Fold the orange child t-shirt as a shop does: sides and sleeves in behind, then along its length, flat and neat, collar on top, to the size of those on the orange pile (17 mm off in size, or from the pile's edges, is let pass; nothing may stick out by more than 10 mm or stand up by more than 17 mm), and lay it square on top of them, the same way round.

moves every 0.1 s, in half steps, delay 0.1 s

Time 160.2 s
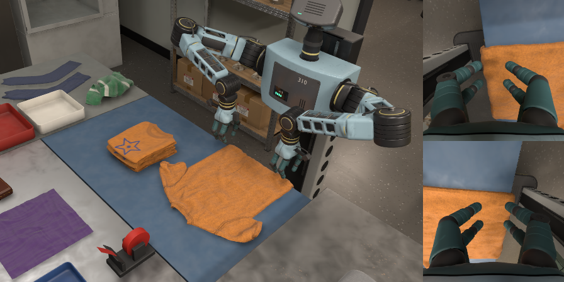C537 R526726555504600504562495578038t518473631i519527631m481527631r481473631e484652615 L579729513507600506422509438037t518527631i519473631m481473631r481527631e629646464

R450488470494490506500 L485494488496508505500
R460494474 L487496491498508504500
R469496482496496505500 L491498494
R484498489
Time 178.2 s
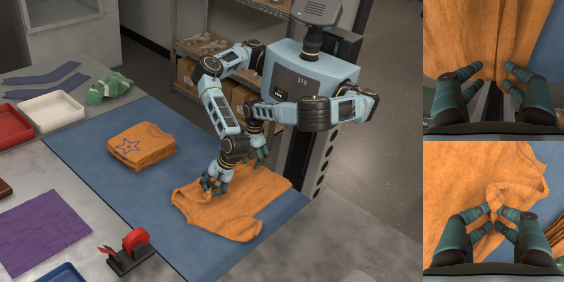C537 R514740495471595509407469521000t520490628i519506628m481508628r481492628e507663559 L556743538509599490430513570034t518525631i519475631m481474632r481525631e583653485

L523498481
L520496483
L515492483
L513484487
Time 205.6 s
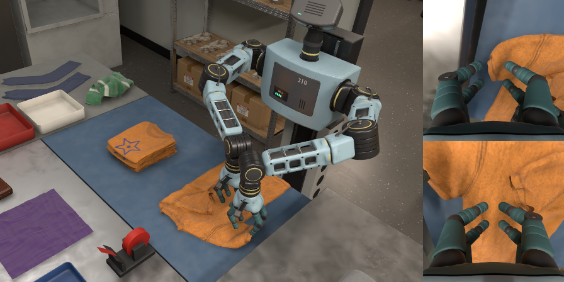C537 R531735481500600500418500557016t519484631i519516631m481517631r481484631e513667554 L541730449506600497411506546035t519526631i519475631m481475631r481525632e611657465

R510482508
hold
hold
hold
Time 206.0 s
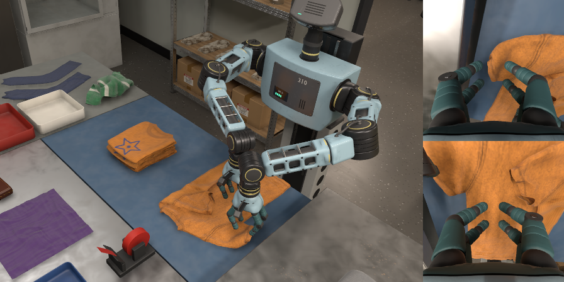C537 R533732482500600500420500560017t519483631i519517631m481517631r481484631e512665555 L541731449506600497411506546035t519526631i519475631m481475631r481525632e611657465

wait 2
R498498504 L500498504
hold
L500496504
hold
R500500504
hold
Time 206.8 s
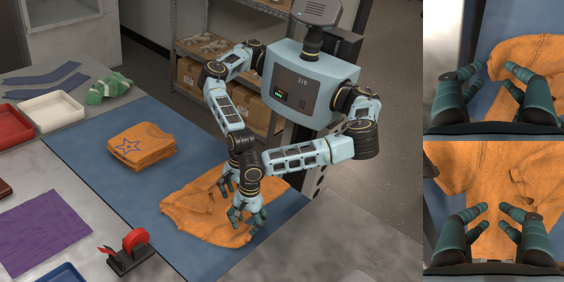C537 R532732482500600500420500560017t519483631i519517631m481517631r481484631e512665555 L541731449506600497411506546035t519526631i519475631m481475631r481525632e611657465

hold
R511498510499502498500r500499500e500490500
R525498517t500499500i500501500m500501500e497492502
R543498527500504500500e496488505
R560498538500504500500t500499500i500502500r500499500
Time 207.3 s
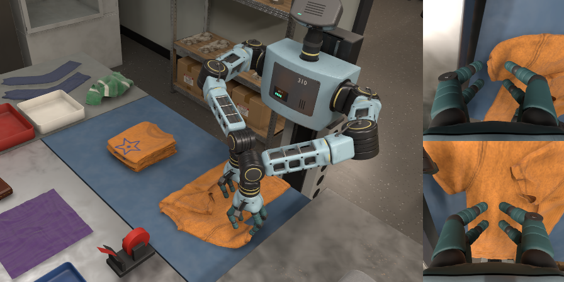C537 R534732483500600500420500561017t519483631i519517631m481517631r481483631e512664555 L541731449506600497411506546035t519526631i519475631m481475631r481525632e611657465

R574498546500504500500t500499500m500501500r500499500
R581498550500506500500t500499500m500502500r500498500 L502500503
R583500552502506499500t500499500
R583500552502506499500t500498500i500501500r500498500
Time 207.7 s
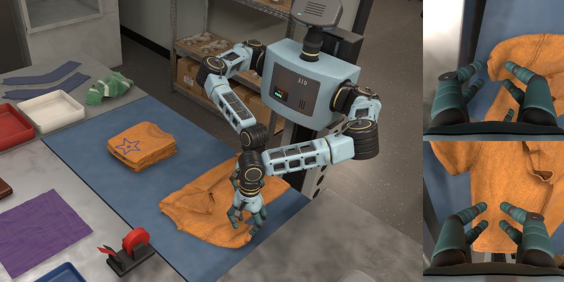C537 R545732489500600499422500562020t519482631i519518631m481518631r481482631e511661556 L541731449506600497411506546035t519526631i519475631m481475631r481525632e611657465

R579500550502506499500 L499502503
R575500547500506500500i500502500m500501500r500498500
R569500546500506500500t500499500 L499502503
R567500545501506497500t500499500i500502500m500502500 L499502503
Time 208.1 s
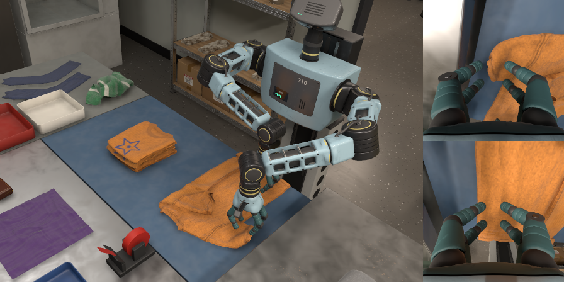C537 R558732497499600500424500565023t519480631i519519631m481519631r481480631e512660555 L541731449506600497411506546035t519526631i519475631m481475631r481525632e611657465

R563500543501506497500t500499500 L501502502
R560502543502506499500t500499500i500502500m500502500r500499500 L501504502
R556502540500506500500t500499500i500501500 L501504502
R552506538500506500500 L500506504
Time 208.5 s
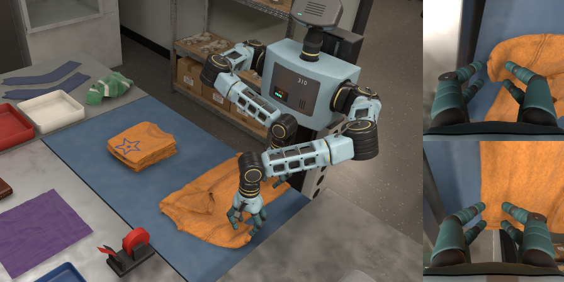C537 R569733504500600500427500568026t519479631i519521631m481521631r481479631e514659554 L541732449506600497411506546035t519526631i519475631m481475631r481525632e611658465

R545520533 L500514504
R537534529500504500500 L500522504
R527540523 L499524503
R518536517 L499520503
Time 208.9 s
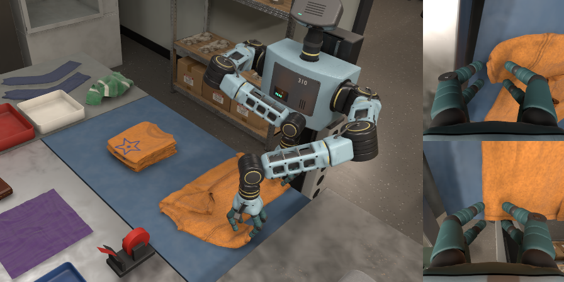C537 R577736509500600500429500570027t519478631i519522631m481522631r481478631e518659552 L541734449506600497411506546035t519526631i519475631m481475631r481525632e611659465

R511524510 L499512503
hold
hold
hold
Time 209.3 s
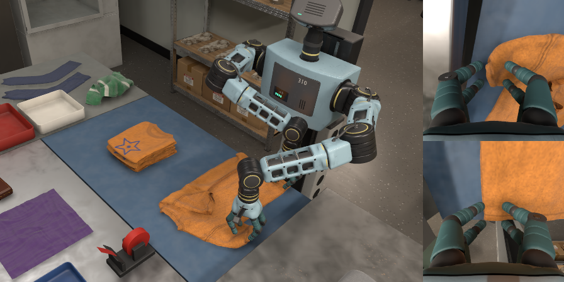C537 R580740511500600500429500571027t519478631i519522631m481522631r481478631e519661551 L541737449506600497411506545035t519526631i519475631m481475631r481525632e610660465

hold
R499502503 L501502502
R499504503t500499500i500501500r500499500 L501506502
R499508503 L499512503
R501510502m500501500 L499518503
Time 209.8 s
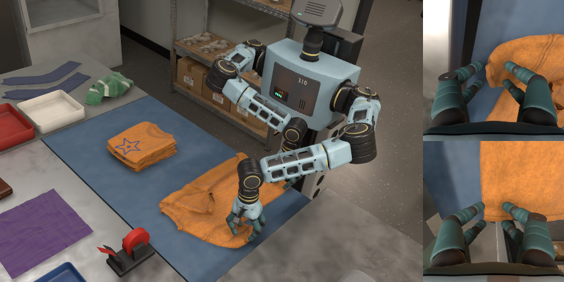C537 R580741511500600500429500571028t519478631i519522631m481522631r481478631e519662551 L541738449506600497411506545035t519526631i519475631m481475631r481525632e610660465

R501514502 L498524501
R501516502 L498526501
R501516502 L498526501
R501514502 L498524501
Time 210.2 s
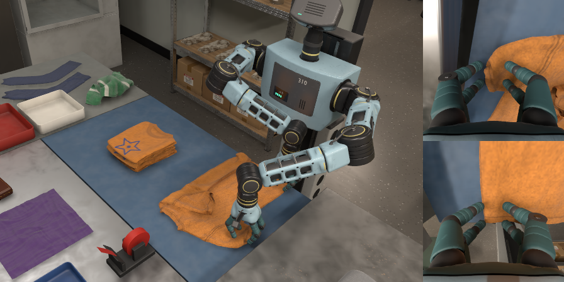C537 R580744511500600500429500571029t519477631i519523631m481523631r481478632e520663551 L541742449506600497411506545035t519526631i519475631m481475631r481525632e609662465

R501512502 L499520503
R501508502 L499514503
L499506503500500500500
hold
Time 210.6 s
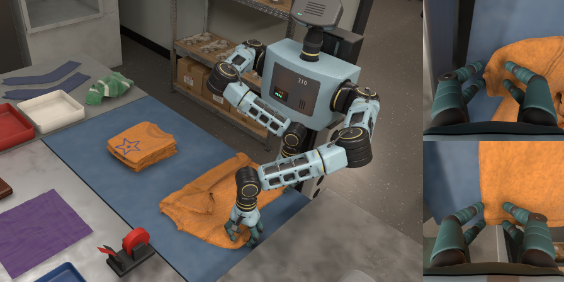C537 R580745511500600500429500571029t519477631i519523631m481523631r481478632e520664550 L540745449506600497411506546035t519526631i519475631m481475631r481525632e608664465

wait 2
Rt500501500r500501500 Lt500499500i500502500m500501500r500499500
R499502503i500499501m500499501 L499500503t500497500i500505499m500505499r500494499
R498502504i500500501r500502499 Lt500491498i500514496m500514496r500486496
R497502507t500505498i500492498m500492498r500509497 L498500504t500483494i500525490m500526490r500474490
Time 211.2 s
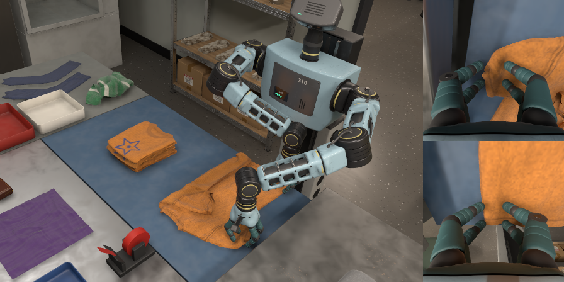C537 R580745511499600500429500570028t519478631i519522631m481523631r481478631e520664550 L540745449506600497411506546030t519524631i519477631m481477631r481523631e608665465

Rt500503500i500496500m500496500r500503500 L498500504t500477491i500533484m500533484r500467484
R497504507t500507498i500489497m500490497r500510497 L496500505t500484494i500523489m500523489r500477489
Rt500514495i500479491m500479491r500521491 Lt500492498i500511496m500514494r500486494
R496502505t500523489i500467481m500467482r500533481 L498500504t500495499i500506498m500509497r500491497
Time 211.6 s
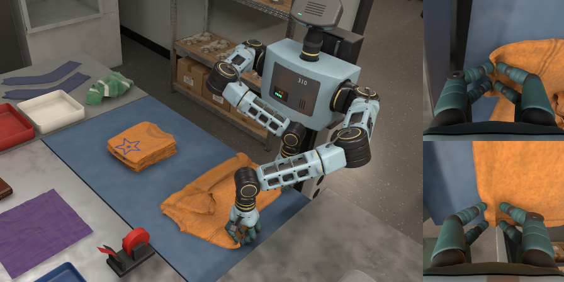C537 R579746511499600500429500571015t519483630i519515630m481516629r481485630e520664550 L540745449506600497411506546000t519511627i519494625m481492627r481508627e608665465

R496500505t500520490i500471483m500471483r500529483 L498498504t500506504i500491505m500493504r500506504
Rt500514494i500480489m500478488r500522488 L496498505t500503502i500497503m500499502r500501502
R496500505i500479488m500477487r500523487 L496498505t500498500i500503500m500505499r500495499
R496500505t500516492i500477486m500475485r500525485 L496500505t500492497i500511496m500512495r500488495
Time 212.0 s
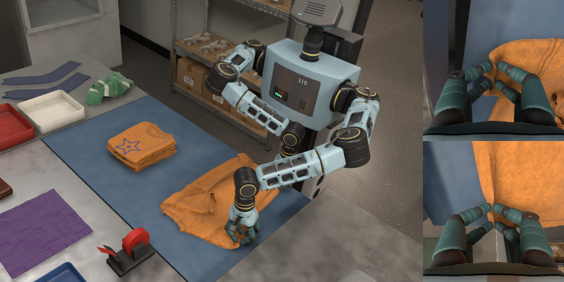C537 R579746512500600500429500570000t519490628i519507627m481509627r481493627e519664551 L539745450506600497411506546007t519514630i519490629m481489629r481510629e607665465

R497500507t500519490i500473482m500471481r500529481 Lt500491496i500513494m500513494r500487494
R497500507t500520489i500472481m500470480r500530480 L498500504t500490496i500514493m500516492r500484492
R497500507t500521488i500471479m500468478r500531478 L498500504t500488495i500517491m500519490r500481490
Ri500470478m500467477r500532476 Lt500481490i500527482m500529481r500471481
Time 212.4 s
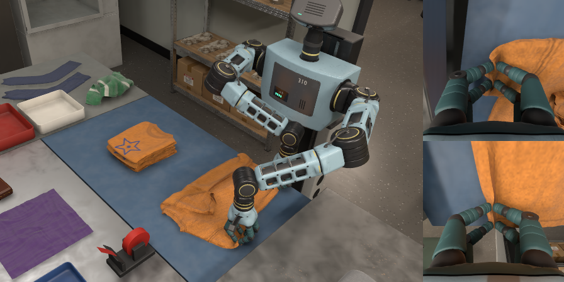C537 R578746512500600500429500571000t519490628i519506627m481509628r481493628e518664551 L539746450506600497411506546001t519511629i519494628m481491629r481508629e607665466

R496500505t500522487 L496500505t500478487i500530478m500532477r500468477
R496500505 Lt500477486i500532476m500534475r500466475
R496502505 L496498505m500535474r500466474
hold
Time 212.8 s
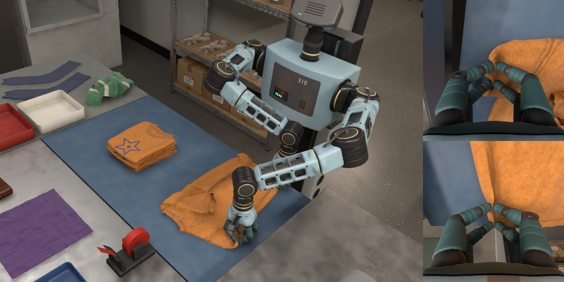C537 R578746513500600500429500571000t519490628i519506627m481509628r481493628e518663551 L538746450506600497411506545000t519510629i519494628m481491629r481507629e606665466

Li500532475
L499500503
R499500503
R498500504
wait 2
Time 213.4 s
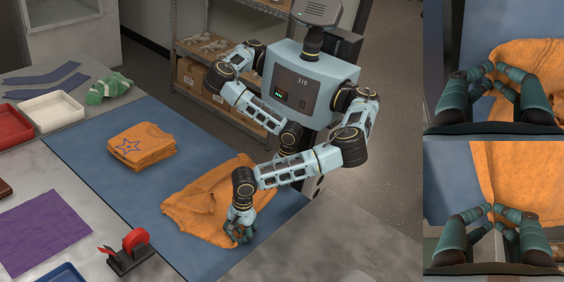C537 R577746513500600500429500570000t519490628i519506627m481509628r481493628e518663552 L538746450506600497411506545000t519510629i519494628m481492629r481507629e606665466

hold
hold
hold
R499500503 L498494504
R499498503499502498500 L496490505500502500500
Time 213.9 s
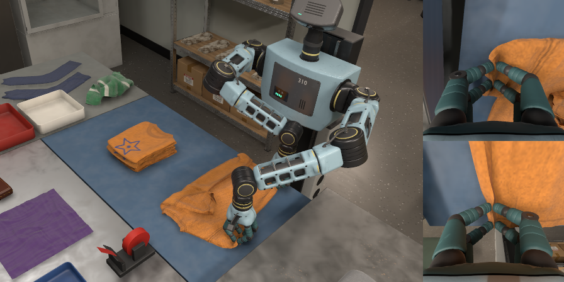C537 R577746513500600500429500571000t519490628i519506627m481509628r481493628e517663552 L538746450506600497411506546000t519510629i519494628m481492629r481507629e606665466

R499496503 L495482508500504500500
R498492504498500497500 L494474509500508500500
R497490507 L491468513500510500500
R497488507496500498500 L490464514500510500500
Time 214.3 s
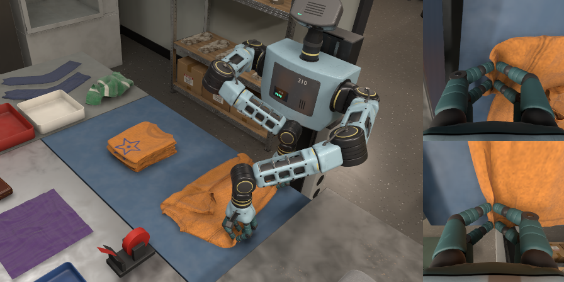C537 R577745513501600499430501571000t519490628i519506627m481509628r481493628e517663552 L537743451506600497413506548000t519510629i519494628m481492629r481507629e606664466

R497488507496500498500 L486464516500510500500
R497488507496500498500 L486466519500510500500
R495488508498500497500 L486468519499512498500
R495490508498500497500 L486470519499512498500
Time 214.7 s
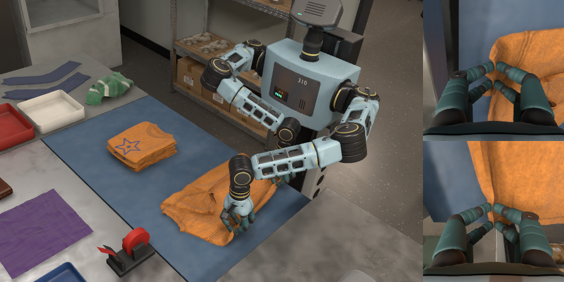C537 R576743514502600497429503571000t519490628i519506627m481509628r481493628e515662553 L535737453505600497416506553000t519510629i519494628m481492629r481507629e605662467

R495490508497500495500 L484472520500510500500
R494492509495500496500 L482476521500510500500
R494492509495500496500 L482478523499510498500
R492492510495500496500 L479478523499510498500
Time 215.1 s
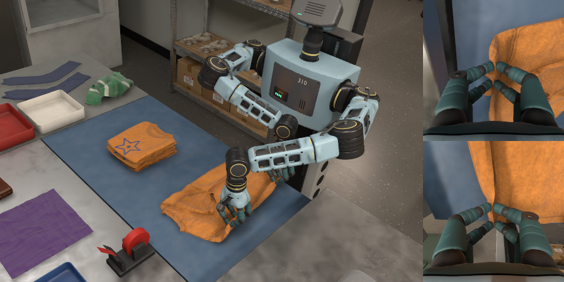C537 R576742515505600495430507571000t519490628i519506627m481509628r481493628e512661555 L532733456506600496419507558000t519510629i519494628m481492629r481507629e603660468

R492492510495500496500 L479478523499510498500
R492492510494500494500 L478478526499510498500
R493492511494500494500 L477480527497510499500
R491492513494500494500 L475482528497512499500
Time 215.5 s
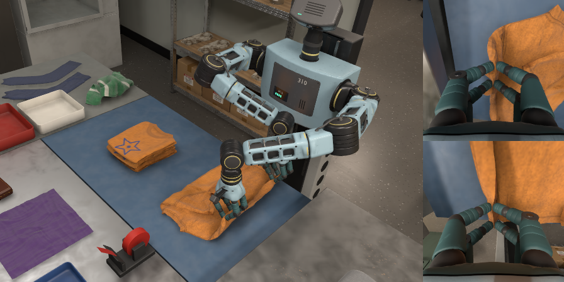C537 R574741516507599492430511570000t519490628i519506627m481509628r481493628e509660557 L528730460507600495423508563000t519510629i519494628m481492629r481507629e600659470

R491494513495500496500 L475482528497512499500
R491494513497500495500 L476484529499510498500
R490496511497500495500 L476488529499508498500
R490496511497500495500 L478490526499508498500
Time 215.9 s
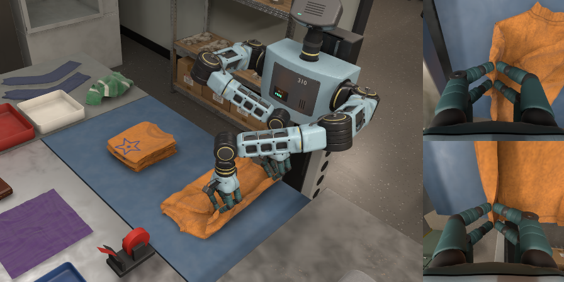C537 R573740518510599490430515570000t519490628i519506627m481509628r481493628e506660560 L524727464507600494427509568000t519510629i519494628m481492629r481507629e596658472

R492496510 L482492521
R495498508496500498500 L486494516500506500500
Re496492505 L493496511e488496510
hold
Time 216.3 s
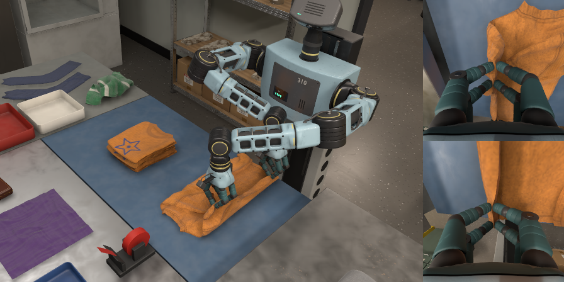C537 R572739519512598488431517570000t519490628i519506627m481509628r481493628e504660562 L521726467507600493429510570000t519510629i519494628m481492629r481507629e593658475

hold
hold
R501498502
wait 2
R499500503 L499498506499502498500
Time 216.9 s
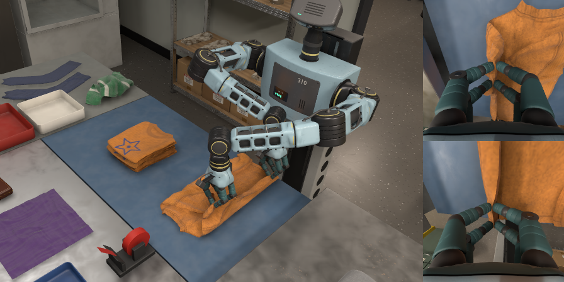C537 R572739519512598487431518570000t519490628i519506627m481509628r481492628e504658563 L520726468507600493430510570000t519510629i519494628m481492629r481507629e592657475

R498500504499500498500 L494500509
R495500508498500497500 L488502515496506498500
R495498510495500496500 L484502520496508498500
R493498511494500494500 L480504524495510496500
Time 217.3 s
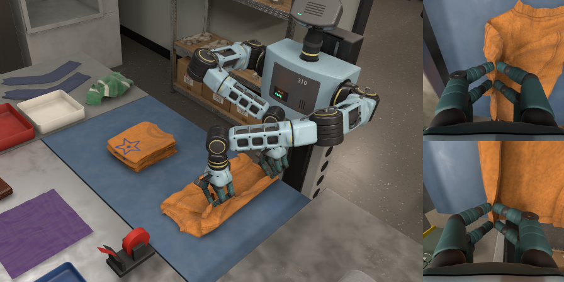C537 R571739519513598487431519570000t519490628i519506627m481509628r481492628e503659563 L519726469508599492431511572000t519510629i519494628m481492629r481507629e591657477

R491500513493500493500 L479506527495512496500
R491500513493500493500 L477508527494512494500
R490500514493500493500 L478508528494512494500
R489500512493500493500 L478510528494512494500
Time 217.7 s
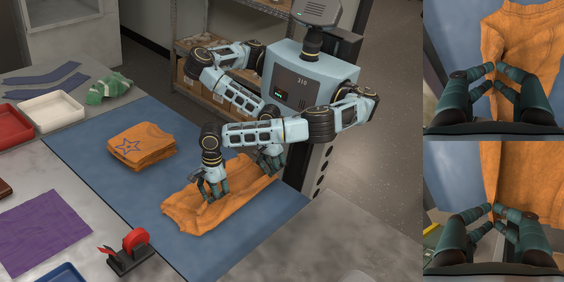C537 R570739521517597483432524569000t519490628i519506627m481509628r481492628e500659567 L515727473510599489436515576000t519510629i519494628m481491629r481507629e586659481

R491500513493500493500i500470478 L478510528493512497500
R490502511494500494500 L479512527493512497500
R493502511494500494500 L481512526493512497500
R490502511494500494500 L482514523492512495500
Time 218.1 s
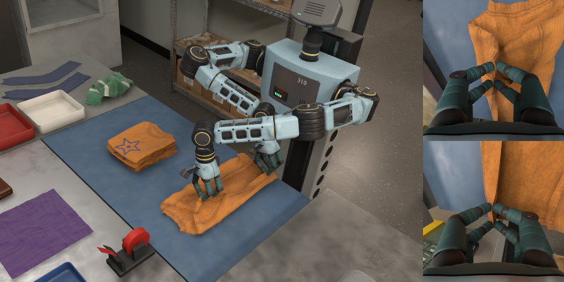C537 R568740523521596479433530568000t519490628i519506627m481508628r481492628e496660571 L511729477512598485442519579000t519510629i519494628m481491629r481507629e581661486

R491502513493500493500 L482516523492512495500
R491504513493500493500 L482520523493512497500
R493504511493500493500 L483522525493512497500
R494506509491500494500 L484524524493512497500
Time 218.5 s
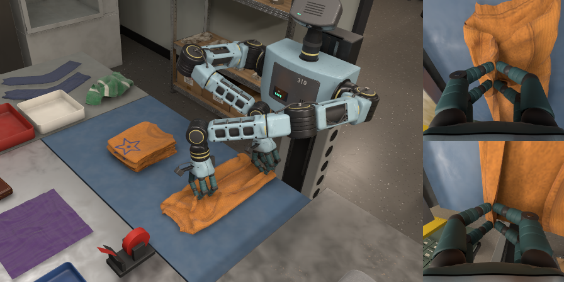C537 R566740524525594475434535567000t519490628i519506627m481508628r481492628e493661575 L508732481513597480448524582000t519510629i519494628m481491629r481507629e577663492

R494506509492500495500 L485524521492512498500
R494506509494500494500 L488524519492510498500
R494506509494500494500 L490522518493510497500
R495506508 L492518514494508499500
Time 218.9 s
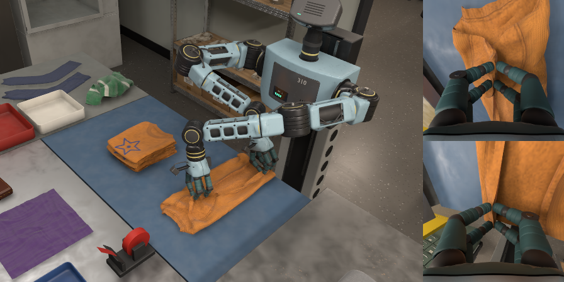C537 R565741526528592472435540565000t519490628i519506627m481508628r481492628e490662579 L505736484514596475454528584000t519510629i519494628m481491629r481507629e573667497

L495514510496506498500
R499502503499500498500
hold
hold
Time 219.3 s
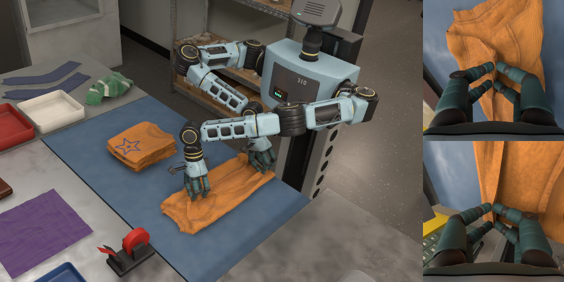C537 R564742526530591470436542564000t519490628i519506627m481508628r481492628e489664582 L504739485514595473457531585000t519510629i519494628m481491629r481507629e571669501

R503500501
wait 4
R504500500 L506500498
hold
R503500498
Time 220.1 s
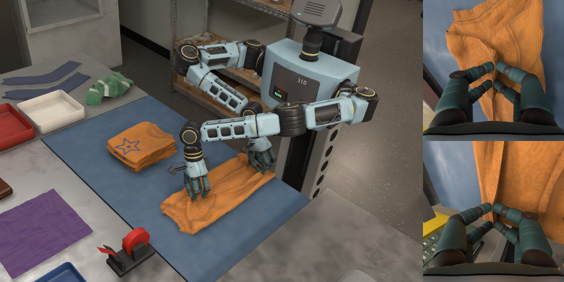C537 R564742526530591470436542564000t519490628i519506627m481508628r481492628e489664582 L504739485514595473457531585000t519510629i519494628m481491629r481507629e571670501

L504498500
hold
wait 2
R503498501501500502500
R503498501503500505500
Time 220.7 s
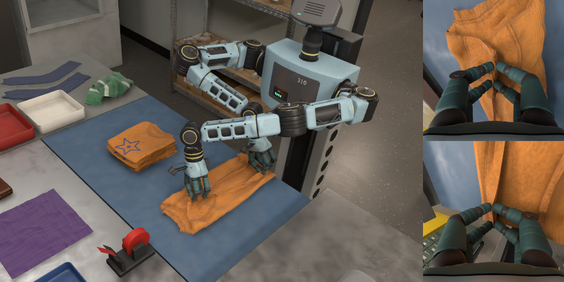C537 R564742526530591470436542564000t519490628i519506627m481508628r481492628e489664582 L504739485514595473457531585000t519510629i519494628m481491629r481507629e572669501

R504498500508500509500
R503500498512500511500t500520489i500472481m500470480r500531478
R506498498514500515500t500515493i500479488m500477487r500524486
R505498497516500518500t500512495i500483491m500481490r500520489
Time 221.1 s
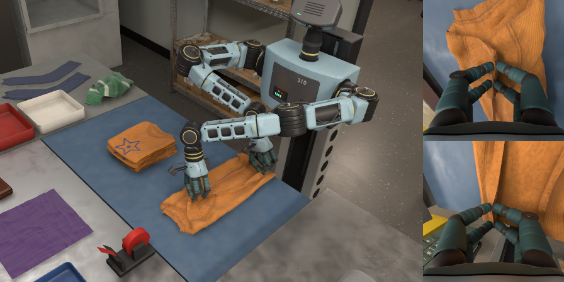C537 R564742526525593474434536566000t519490628i519506627m481508628r481492628e491663579 L504739485514595473457531585000t519510629i519494628m481491629r481507629e572669501

R506496498519500519500t500508497i500489495m500487494r500513493 Lt499477486
R505496497520500520500t500497501i500504501m500501500r500498500
R505492497520500520500t500489503i500514504m500512503r500488503
R505486497521500522500t500488503i500515504m500513503r500486503
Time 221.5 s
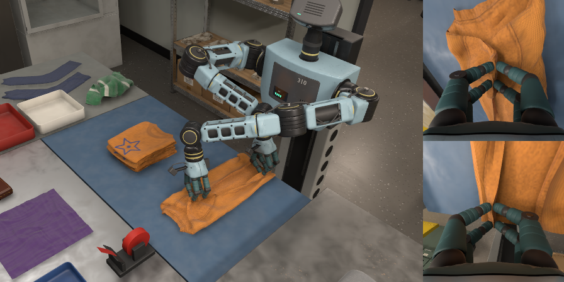C537 R565741526515598485431522569002t519489629i519508628m481509628r481491629e495660572 L504739485514595473457531585000t519510629i519494628m481491629r481507629e571669501

R505480497520500520500t500487502i500516503m500516503r500484502e539472461
R506476498519500519500t500494501i500508501m500508501r500492501e537476465
R504480500514500515500t500496500i500506500m500506500r500494500e529482475
R504484500512500511500
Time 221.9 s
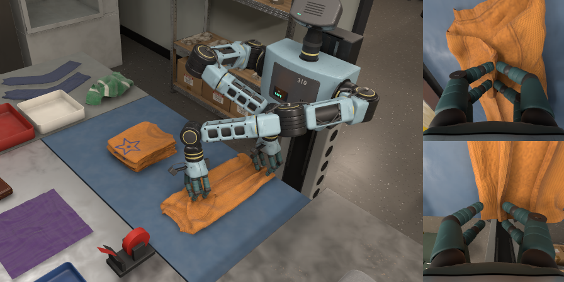C537 R565738525504600496430506571031t519476631i519523631m481524631r481476631e502656565 L504739485514595473457531585000t519510629i519494628m481491629r481507629e571669501

R503490501r500498500
hold
hold
hold
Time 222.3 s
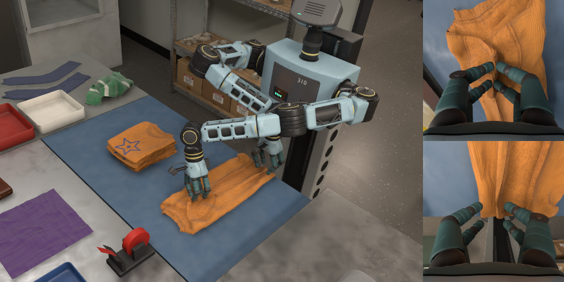C537 R565737525500600500430500571035t519475631i519525631m481526631r481474631e505655562 L504739485514595473457531585000t519510629i519494628m481491629r481507629e571669501

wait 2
R500502500502500503500
R498506501507500507500
R497512502512500511500
R495516503515500516500
R492516505519500519500
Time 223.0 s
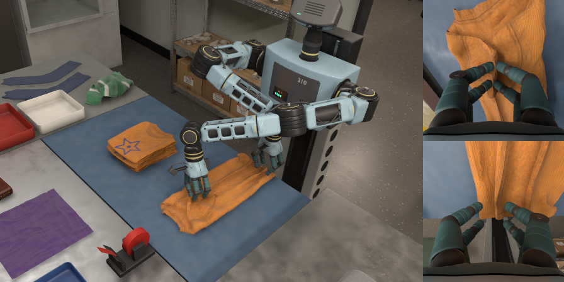C537 R565738525497600503430496571035t519475631i519525631m481526631r481474631e506655561 L504739485514595473457531585000t519510629i519494628m481491629r481507629e571669501

R488514507520500520500
R486510511514500515500
R484504515
R481502519
